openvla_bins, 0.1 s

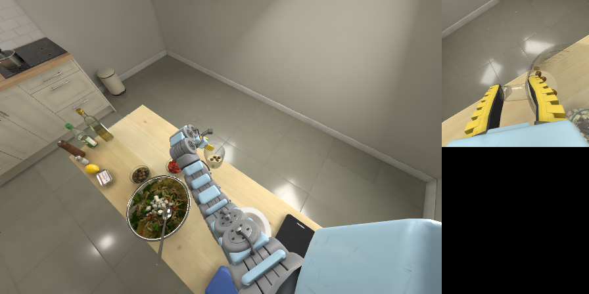R -69 -15 938, 41 19 89, 58 70 -42, 49. Base. Camera 969, 0 -51 -86

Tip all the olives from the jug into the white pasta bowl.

142 133 122 131 133 141 108 128 128 128
